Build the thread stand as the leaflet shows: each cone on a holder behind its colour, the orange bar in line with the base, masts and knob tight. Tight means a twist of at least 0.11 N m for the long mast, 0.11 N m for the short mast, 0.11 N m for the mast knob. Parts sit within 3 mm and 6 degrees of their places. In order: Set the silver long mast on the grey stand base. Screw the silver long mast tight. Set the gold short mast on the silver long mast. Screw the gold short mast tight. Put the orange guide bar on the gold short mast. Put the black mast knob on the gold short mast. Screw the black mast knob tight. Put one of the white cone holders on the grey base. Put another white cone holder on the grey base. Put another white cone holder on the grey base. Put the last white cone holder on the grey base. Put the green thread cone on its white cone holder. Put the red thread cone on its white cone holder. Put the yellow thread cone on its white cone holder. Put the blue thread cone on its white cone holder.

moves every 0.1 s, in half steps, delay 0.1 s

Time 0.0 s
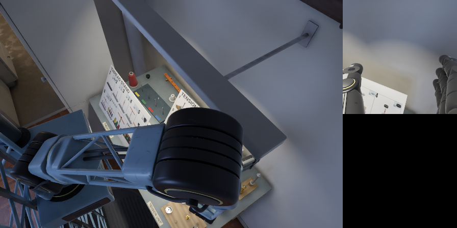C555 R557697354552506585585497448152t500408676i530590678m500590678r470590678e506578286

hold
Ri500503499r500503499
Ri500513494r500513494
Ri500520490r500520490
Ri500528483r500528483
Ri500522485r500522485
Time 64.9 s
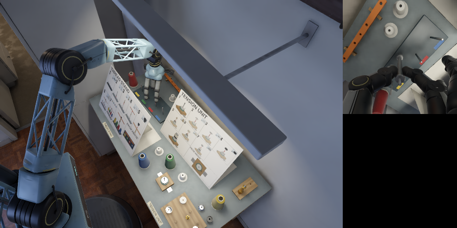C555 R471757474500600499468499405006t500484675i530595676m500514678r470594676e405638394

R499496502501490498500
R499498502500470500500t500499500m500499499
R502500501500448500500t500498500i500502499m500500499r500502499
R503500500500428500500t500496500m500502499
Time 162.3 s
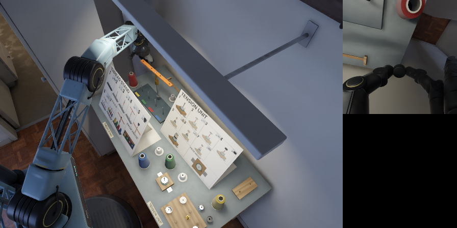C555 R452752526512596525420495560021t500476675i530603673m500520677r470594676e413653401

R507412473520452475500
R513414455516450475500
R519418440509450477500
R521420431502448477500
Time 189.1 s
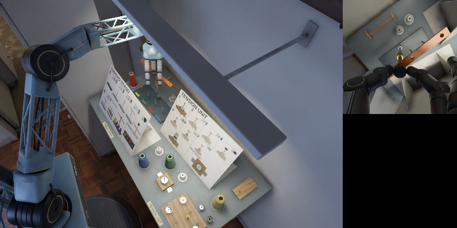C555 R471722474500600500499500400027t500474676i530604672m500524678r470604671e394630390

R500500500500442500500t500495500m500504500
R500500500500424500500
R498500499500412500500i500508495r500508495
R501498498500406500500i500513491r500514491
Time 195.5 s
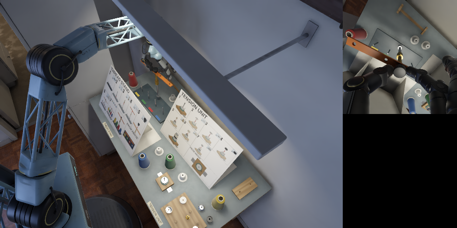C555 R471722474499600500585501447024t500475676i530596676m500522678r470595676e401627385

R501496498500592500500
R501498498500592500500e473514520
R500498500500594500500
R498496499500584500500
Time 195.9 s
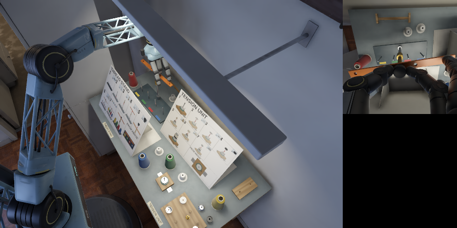C555 R471722474500600500532500405024t500475676i530596676m500522678r470595676e396630389

R501496498500554500500
R501496498500524500500
R500496500500508500500
hold
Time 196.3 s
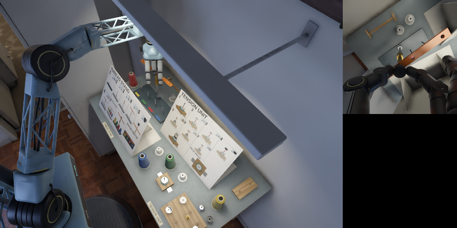C555 R471722474500600500498500400024t500475676i530596676m500522678r470595676e394631390

hold
R501496498500502500500m500493498
Rt500503499m500497499
R501496498500498500500t500499500m500500499
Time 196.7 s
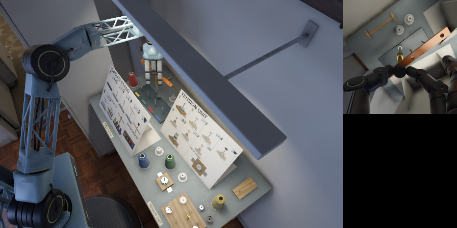C555 R471722474500600500497500400024t500475676i530596676m500522678r470595676e394631390

R501498498500490500500m500501500
R500498500500470500500t500499500
R498500499500448500500t500499500m500501500
R498500499500426500500t500498500m500502500
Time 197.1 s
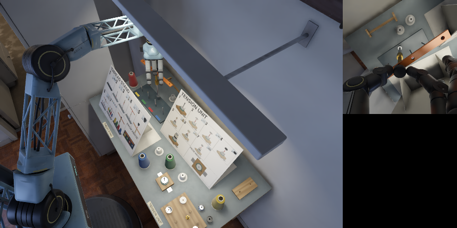C555 R472722474500600500507500400027t500474676i530596676m500524678r470595676e395631390

R498500499500414500500t500496500m500503500
R501500498500408500500m500503500
R500500500500406500500i500512494r500512494
R500500500500406500500i500520489r500520489e519492487
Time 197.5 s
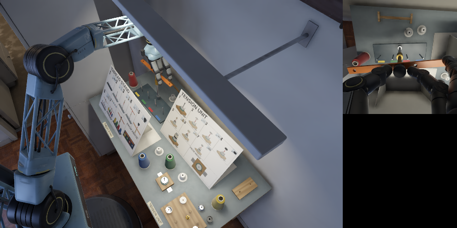C555 R472722473500600500568500427033t500471676i530596676m500527678r470595676e401628385

R500500500500408500500i500520488m500501500r500520488
R500500500500408500500i500515489r500516489
R501498498500408500500i500511491r500512491
R501498498499406502500r500508493
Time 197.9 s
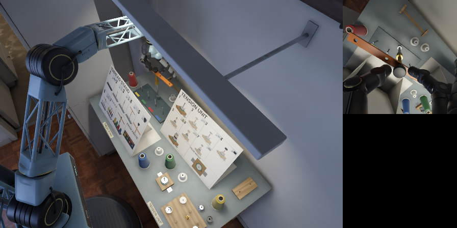C555 R471722474500600500598500479034t500470676i530616664m500528678r470616664e404626383

R500498500499406502500i500505496r500505496
R500500500500408500500
R498500499500408500500r500504496
R498500499500408500500r500502498
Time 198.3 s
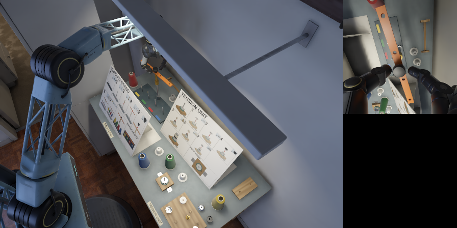C555 R472722474500600499589500546035t500470676i530625657m500528678r470623659e409625380

R502500501500408500500e520498490
R500500500500408500500r500503497
R498498499499408502500
R501498498499406502500
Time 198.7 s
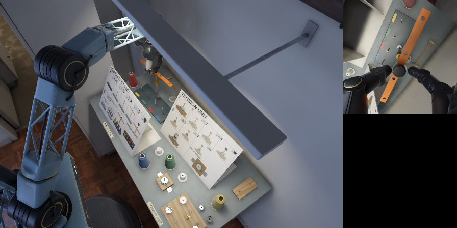C555 R471722474500600500532500595035t500470676i530625657m500528678r470622659e415625377

R503500500500406500500
R500500500500408500500
R498500499500408500500
R500500500500408500500
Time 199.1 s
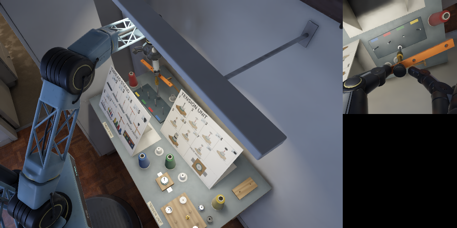C555 R471722474500600499472501596035t500470676i530625657m500528678r470622659e419624374

R501500498500408500500
R498500499500408500500e520502490
R498500499500406500500
R500500500500406500500
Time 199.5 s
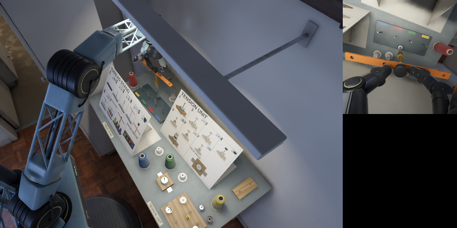C555 R471722474501600500418501557035t500470676i530625657m500528678r470622659e424625372

R501500498499408502500
R501500498499408502500
R500500500500408500500
R500500500500408500500
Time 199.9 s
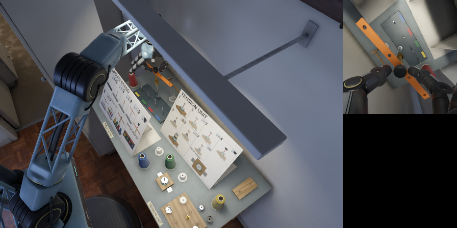C555 R471722474500600500402500482035t500470676i530625657m500528678r470622659e431626368

R501500498500414500500
R501500498500442500500
R498500499500474500500t500502500m500498500r500502498
Rt500505500m500495500
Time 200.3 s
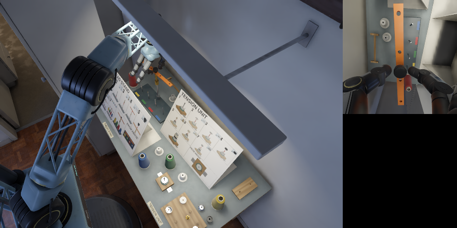C555 R471722473500600500423500436035t500470676i530625657m500528678r470622659e435627367

R500500500500502500500
R500498500500506500500t500502500m500499500
R500498500500514500500t500505499i500499501m500492498r500502498
R500500500500544500500t500510497i500495504m500485495r500498502
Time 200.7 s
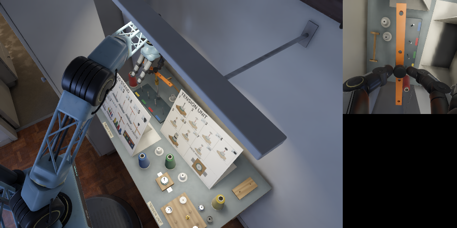C555 R471722474500600500423500436027t500474676i530625657m500524678r470621660e435627367

R501500498500574500500t500512496i500492507m500482494r500494505e475490511
R500498500502588501500t500510497m500486495r500492506
R500498500500590500500t500508498i500492506m500487496r500491506
R500498500500590500500i500492506m500488497r500493505
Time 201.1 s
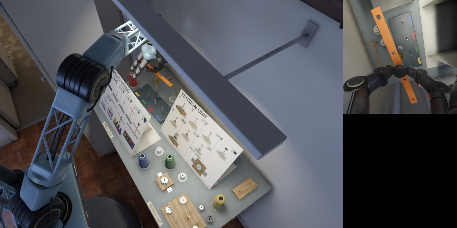C555 R471722474500600500403500477022t500476675i530619662m500522677r470616664e431626369

R500498500500592500500t500507498i500492506m500489497r500492505
R500498500501592498500t500506498i500492505m500491497r500492505
R500500500500590500500t500505498i500495503m500492497
R500498500500590500500t500504499i500499500m500494498r500496502
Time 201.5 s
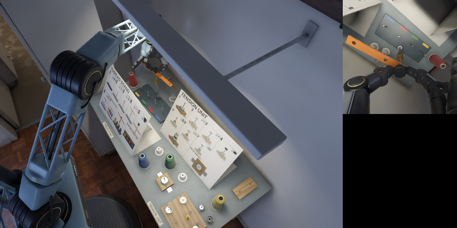C555 R471722474500600500414500550023t500476676i530607671m500522678r470605672e424625372

R500498500500590500500t500503499i500499500m500495498r500499500
R501498498500590500500
R501498498500590500500i500498501
R500500500500590500500t500504499i500498501m500494498r500501499e470502518
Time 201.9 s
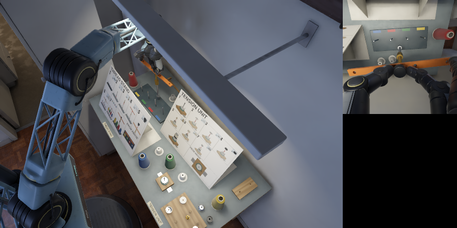C555 R471722474500600500463500593024t500475676i530605671m500523678r470603672e420624374

R500498500500590500500i500497501m500492498
R500498500500590500500t500505499i500496502r500498501
R503498500500590500500t500505498i500496502r500497502
R501498498500590500500m500494498
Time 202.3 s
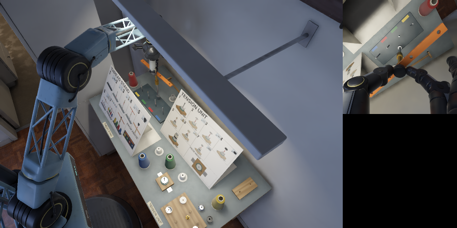C555 R471722474500600500529500596023t500475676i530602673m500522678r470602672e414625377

R501498498500590500500t500504498i500499500r500499500
R501498498500590500500t500504499i500502499m500495499r500502499
R501498498500592500500i500504498m500495498r500504498
R500498500500592500500t500505499m500494498
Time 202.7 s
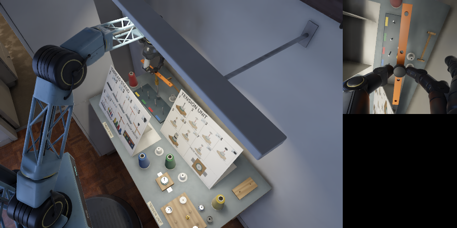C555 R471722474499600500582501557024t500475676i530601673m500522678r470602673e410625380

R500498500500574500500
R500498500500542500500m500495498
R501498498500518500500t500504499i500502499r500501499
Rm500496499r500502499
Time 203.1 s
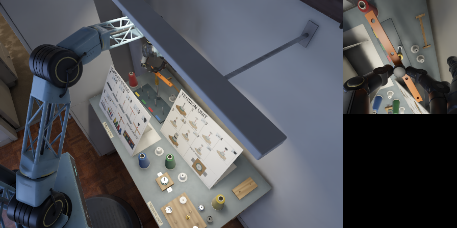C555 R471722474499600500599501516024t500475676i530604672m500522678r470604672e407626381

Ri500503498r500503498
Ri500503498r500503498
Ri500503498m500496499r500503498
Rt500503499i500503498m500497499r500503498
R500498500500502500500i500504498r500503498
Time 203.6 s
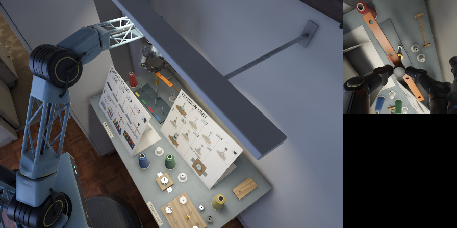C555 R471722474499600500599501515024t500475676i530608669m500522678r470608669e407626381

R500500500500504500500i500504498r500503498
R500500500500506500500i500503498r500503498
R501498498500518500500t500508497i500502499m500490496r500503498
R501498498500538500500t500515494i500498501m500479492r500499501
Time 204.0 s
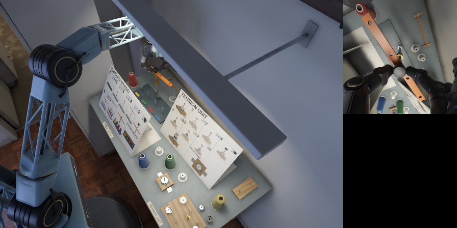C555 R471722474499600500599501511024t500475676i530612667m500522678r470611667e407626382

R501498498500552500500t500522491i500494504m500470486r500494504
R500498500500556500500i500493505r500492505
R500498500500558500500t500522491i500492505r500492505e478506514
R501498498500558500500m500471487r500492505
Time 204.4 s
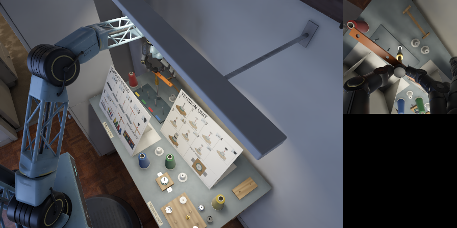C555 R471722474499600500597501474021t500476676i530607670m500520677r470606671e405626383

R500498500500556500500r500492504
R501496498500556500500i500496502
R500496500500558500500
R500498500500558500500i500496502r500497501
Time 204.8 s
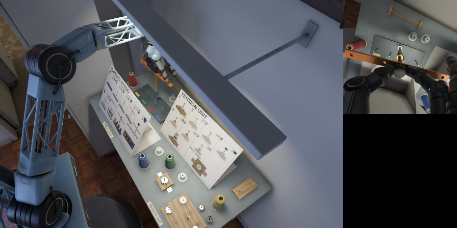C555 R471722474499600500577501436021t500476676i530601674m500521677r470597675e401628385

R501496498500548500500
R500496500500534500500
R501496498500518500500i500497501
R501496498
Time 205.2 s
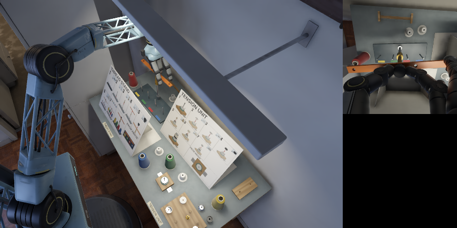C555 R471722474499600500553500415021t500476676i530598675m500521677r470595676e399629387

hold
Ri500498501
hold
R501496498501508498500
R500496500501522498500
R500496500500530500500
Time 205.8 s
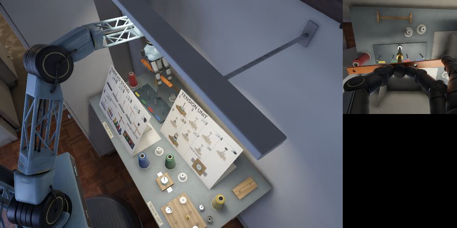C555 R471722473500600500549500413021t500476676i530594677m500521677r470595676e398629387

R500496500500534500500
R501496498500534500500
R501496498500534500500
R501496498502526501500
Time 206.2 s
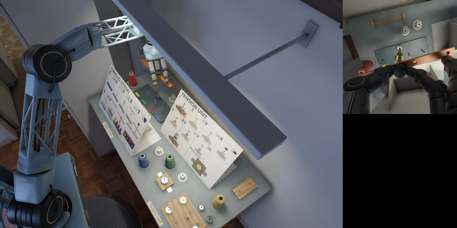C555 R471722474500600500527500404021t500476676i530594677m500521677r470595676e396630389

hold
R501496498500504500500
hold
hold
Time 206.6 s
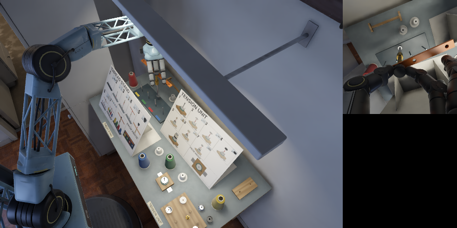C555 R471722473500600500519500402021t500476676i530594677m500521677r470595676e396630389

R501496498500510500500
R500496500500520500500
R500496500500516500500
hold
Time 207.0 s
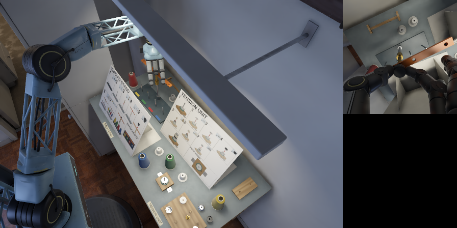C555 R471722474500600500510500401021t500476676i530594677m500521677r470595676e395630390

hold
Rt500516494m500477491
Rt500505498m500492497
Rt500499500m500500501
Rm500501500
R501498498t500499500
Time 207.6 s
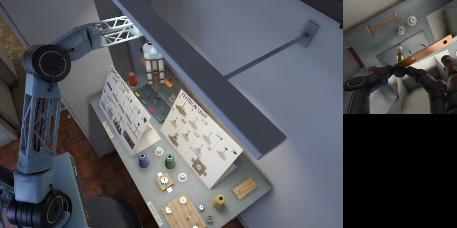C555 R471722474500600500510500400024t500475676i530594677m500523678r470595676e395630390

Rm500500499
Rt500497500m500502499
Rt500494500i500510495m500506500r500510495
Rt500493500i500517491m500506500r500517491
Rt500496500i500523486r500517490
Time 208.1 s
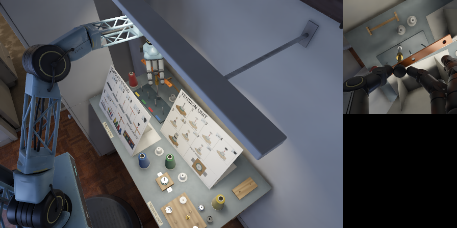C555 R472722473500600500509500400032t500471676i530599675m500526678r470600674e395630389

Ri500519487r500516489
Ri500512491r500514490
Ri500508493
Rr500506495
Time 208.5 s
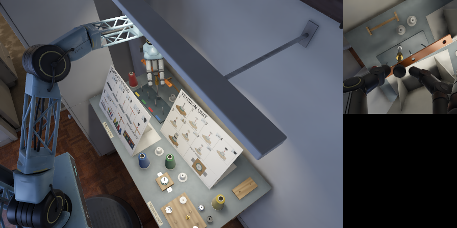C555 R472722473500600500509500400038t500468676i530621661m500529678r470621660e395630390

Rr500502498
hold
Ri500501499r500504496
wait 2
R500500500
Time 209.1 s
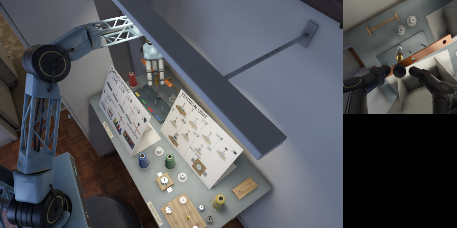C555 R471722474500600500509500400038t500468676i530625657m500529678r470622660e395630390

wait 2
R500488500
R500478500
R504474501503500500500
R509478501
R518476506504500498500
